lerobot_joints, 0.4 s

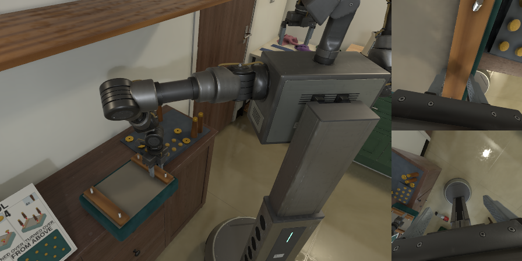R joints 160 8 -123 113 -40 55 -160, 380 -69 580, 0 0 -100, 0 -100 0, 110. L joints 78 105 -135 123 -37 -24 139, 123 541 93, 0 0 -100, 70 -71 0, 43. Torso joints 875. Base. Camera -652 525 970, 76 -14 -64, -14 -99 6
{"right_j1.pos": 159.5, "right_j2.pos": 8.2, "right_j3.pos": -122.9, "right_j4.pos": 113.2, "right_j5.pos": -40.0, "right_j6.pos": 55.3, "right_j7.pos": -159.9, "right_grip.pos": 100, "left_j1.pos": 77.9, "left_j2.pos": 104.9, "left_j3.pos": -135.2, "left_j4.pos": 123.0, "left_j5.pos": -36.7, "left_j6.pos": -24.2, "left_j7.pos": 139.0, "left_grip.pos": 39, "t1.pos": 875.0, "forward.pos": 0.0, "left.pos": 0.0, "turn_left.pos": 0.0}

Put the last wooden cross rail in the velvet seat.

{"right_j1.pos": 159.6, "right_j2.pos": 8.1, "right_j3.pos": -123.0, "right_j4.pos": 113.0, "right_j5.pos": -40.0, "right_j6.pos": 55.5, "right_j7.pos": -160.0, "right_grip.pos": 100, "left_j1.pos": 76.5, "left_j2.pos": 103.7, "left_j3.pos": -135.8, "left_j4.pos": 122.4, "left_j5.pos": -34.2, "left_j6.pos": -24.3, "left_j7.pos": 138.8, "left_grip.pos": 30, "t1.pos": 874.6, "forward.pos": 0.1, "left.pos": 0.0, "turn_left.pos": 0.0}
